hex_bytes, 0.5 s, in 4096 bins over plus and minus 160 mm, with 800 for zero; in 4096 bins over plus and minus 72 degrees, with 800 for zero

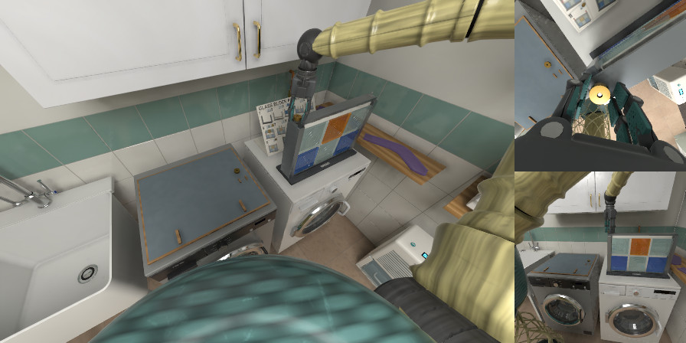R 164 367 629, 0 100 0, 94 0 -34, 41. Base. Head -8 48. Camera 1589, 0 75 67, 100 0 0

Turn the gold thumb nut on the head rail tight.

8048017FF8047FF1ACA1F800800800800800
